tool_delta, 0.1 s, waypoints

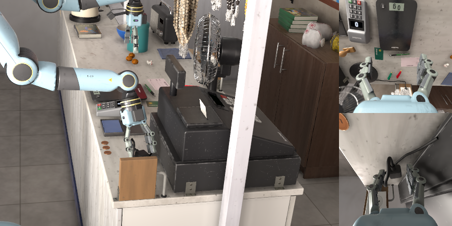R -27 851 1570, 28 89 -35, 88 -9 47, 55. L -95 690 2131, 0 100 0, -23 0 97, 104. Camera 889, 3 41 91, 100 -7 0

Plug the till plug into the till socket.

R501500500500500500465 L501500500
